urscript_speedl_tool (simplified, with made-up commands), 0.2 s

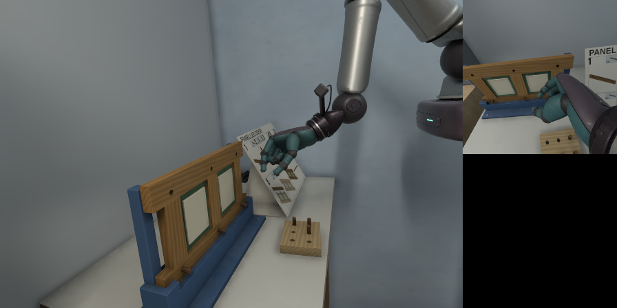R 81 165 579, -53 71 -46, -73 -10 68, 11, tips 15 29 124, 15 65 125, 6 43 74, -10 40 67, -22 39 60. Base. Camera 377, -2 21 98, 100 9 0

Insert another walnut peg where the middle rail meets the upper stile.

speedl(in_tool([-0.032, -0.028, 0.003, 0.15, -0.29, -0.69]), a=5)
rq_move(225)
set_thumb([0.000, 0.000, 0.000])
set_index([0.000, 0.000, 0.000])
set_middle([0.000, 0.000, 0.000])
set_ring([0.000, 0.000, 0.000])
set_little([0.000, 0.000, 0.000])
set_base([0.000, 0.000, 0.00])
